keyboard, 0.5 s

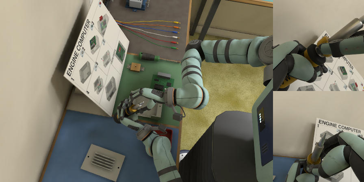R 40 740 367, -61 75 -26, -72 -38 58, 20, tips 13 22 105, 18 55 105, 3 54 105. L 10 777 412, -17 -20 96, 97 14 20, 0, tips 12 -41 100, 17 -34 102, 3 -37 102. Base. Camera 1736, 6 86 50, 100 -6 0

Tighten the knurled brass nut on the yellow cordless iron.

R> d1 k3 e6 j1 z12 thumb -1 -11 1 index 0 10 1 middle 0 10 0
